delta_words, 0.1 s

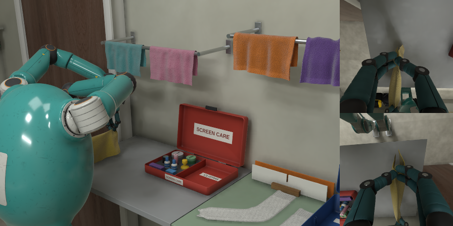R -446 700 1808, 0 100 0, -73 0 68, 0, tips 0 -6 142, 12 6 144, -12 7 145. L -296 699 1971, 0 100 1, 73 0 -69, 0, tips 0 4 146, 12 -7 147, -12 -7 147. Base. Camera 846, -1 31 95, 100 4 0

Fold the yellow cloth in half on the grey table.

R right 0t500514493i500490496m500487494 L right 0t500477486i500518491m500519491
